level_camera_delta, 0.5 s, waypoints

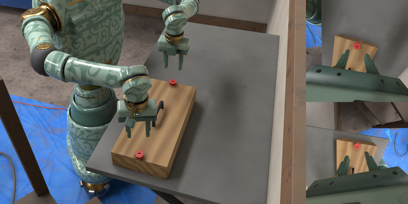R -54 759 679, 0 100 1, -100 0 -7, 46. L 72 779 1053, 1 100 0, 96 -1 -27, 46. Base. Camera 952, -1 68 73, 100 1 0

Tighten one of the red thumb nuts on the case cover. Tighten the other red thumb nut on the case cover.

R500495499500500500500 L500473499500499500500 B500500500
